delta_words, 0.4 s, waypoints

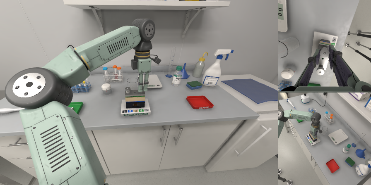R 14 273 447, 0 100 0, 27 0 -96, 24. Base. Camera 420, 0 57 82, 100 0 0

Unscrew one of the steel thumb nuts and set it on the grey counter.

R up 2 ccw 50 close 6 B500500500
